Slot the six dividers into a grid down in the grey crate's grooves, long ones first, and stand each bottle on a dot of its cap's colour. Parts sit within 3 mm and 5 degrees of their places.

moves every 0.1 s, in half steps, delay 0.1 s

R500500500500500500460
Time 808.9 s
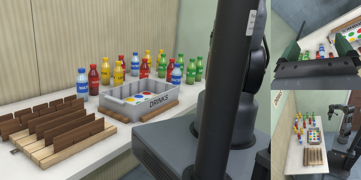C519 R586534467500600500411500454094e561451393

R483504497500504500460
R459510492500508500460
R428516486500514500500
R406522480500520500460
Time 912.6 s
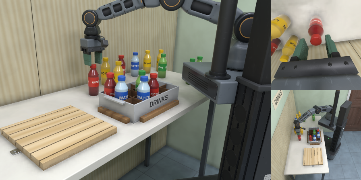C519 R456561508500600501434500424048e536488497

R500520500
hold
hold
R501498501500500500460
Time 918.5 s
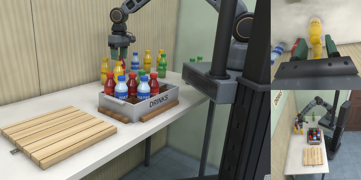C519 R484557528501600501435501424048e552462505

R499498501500500503500
hold
R501500499
hold
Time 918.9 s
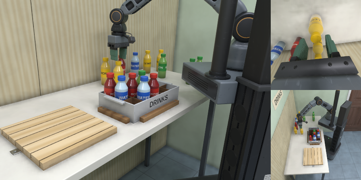C519 R483558529500600501435500424048e552463506

R500502500500500500494
R500516500
R501532499
R501538499
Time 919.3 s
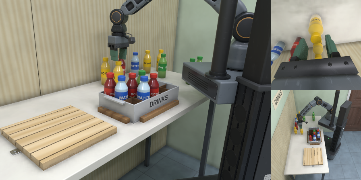C519 R483559529500600501435500424048e551463506

R500534500
R500520500
hold
hold
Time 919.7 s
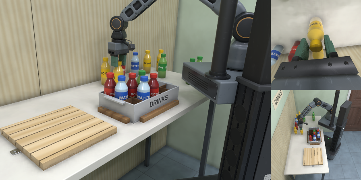C519 R483566529500600501435500424042e549467507

R500498500500500500460
R500500500500500500460
R500500500500500500460
R500500500500500500460
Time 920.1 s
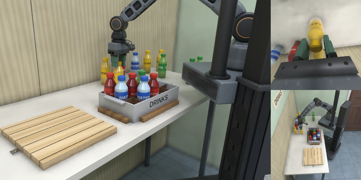C519 R483566529500600501435500424035e549467507

hold
hold
R500498500
R500488500
R503472497
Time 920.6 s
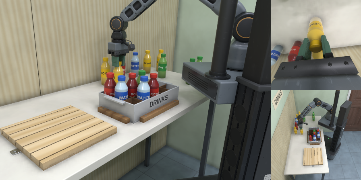C519 R483566529500600501435500424029e549467507

R514444486
R529424472
R547422454
R562434440
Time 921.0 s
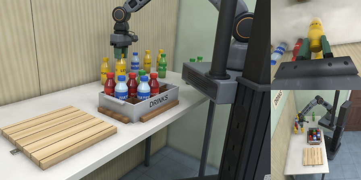C519 R487553525499600501435500424029e554459504

R569450430
R573462426
R578476422
R580486422
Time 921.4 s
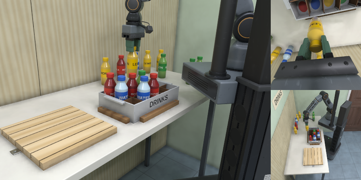C519 R502544510499600501434500424029e568446496

R580494422
R579498421
R579500421
R576502423
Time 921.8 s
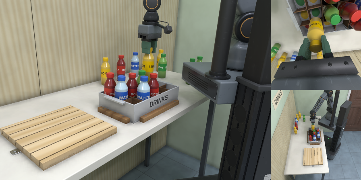C519 R519542493499600501435500424029e582438489

R562508440
R542512460
R520510481
R507502493
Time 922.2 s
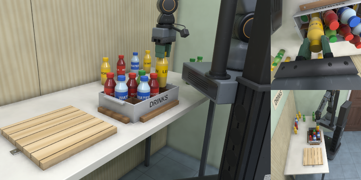C519 R531544482500600501435500424029e591435486

hold
hold
R500514500
R500532500
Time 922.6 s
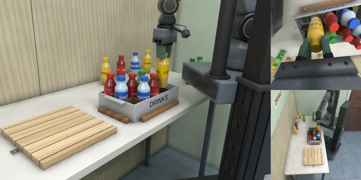C519 R531545482500600501435500424029e592435485

R500546500
R500552500
R503558500
R501560501
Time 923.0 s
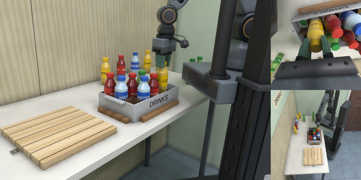C519 R531555482500600501435500424029e584437485

R500548500
R500532500500500500511
hold
R500502500
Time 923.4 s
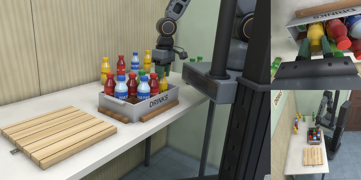C519 R531564482500600501435500424029e575441484

hold
hold
hold
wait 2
R500468500500500500508
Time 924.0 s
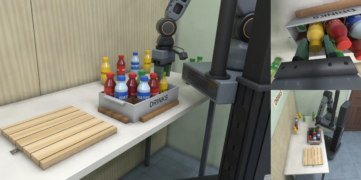C519 R531564482500600501435500424040e575442484

R501440504
R511442523
R522466548
R531484575
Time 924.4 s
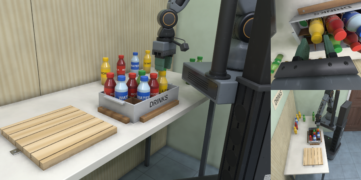C519 R532555483499600501435500424040e583438485

R541492594
R548498601
R551502601
R554504601
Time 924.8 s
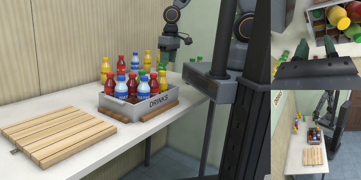C519 R540553502500600500435500424048e590436491

R556504598
R561504597
R562504596
R566504594
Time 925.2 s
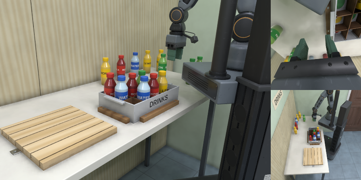C519 R551554522499600500435499424048e594435497

R568504593
R569504592
R571504590
R574504587
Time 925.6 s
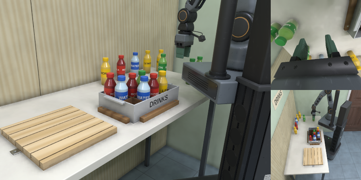C519 R565555542499600500435499424048e597436503

R572506580
R558512563
R542516543
R522510523
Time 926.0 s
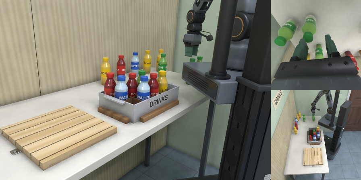C519 R580556558499600500435499424048e600438512

hold
hold
hold
hold
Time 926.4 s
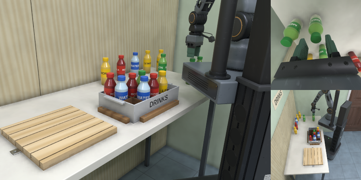C519 R582557561500600500435500424048e600438514

R499518501500500497494
R499534501
R499540501
R500534500
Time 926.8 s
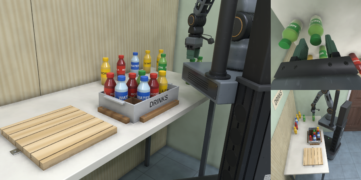C519 R582561561501600500435501424048e599440517

R501520499
hold
hold
R500500500501500501460
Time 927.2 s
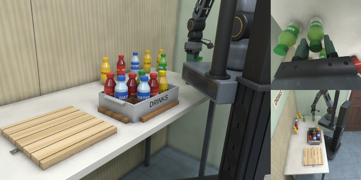C519 R582566561501600500435501424042e597442521

R499500501500500500460
R500500500500500500467
hold
R500498500
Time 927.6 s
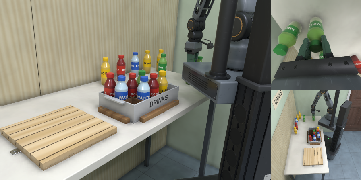C519 R582566561501600500435501424029e597442521

R500488500
R499474499
R486456483
R468444464
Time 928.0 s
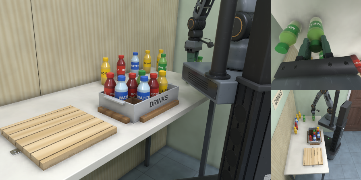C519 R582563561501600500435501424029e598441519

R450450440
R438464424
R433474414
R434478411
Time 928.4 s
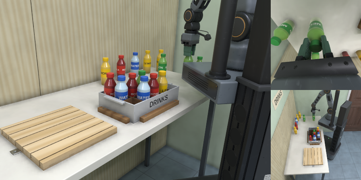C519 R571553547501600501435501424029e599435502

R436480408
R439480406
R442480406
R445480406
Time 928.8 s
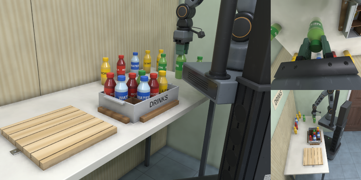C519 R559549530501600501435502424029e601434495

R446480404
R448480400
R452482399
R458486405
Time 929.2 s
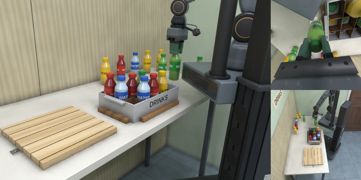C519 R548545510501600501435502424029e603433490

R469496425
R478506449
R489508474
hold
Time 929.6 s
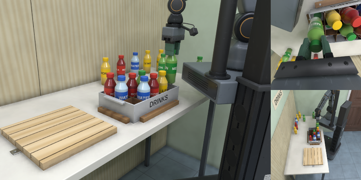C519 R541544494501600501435501424029e600434488

R499498499
R500498500
R500502500
R500514500
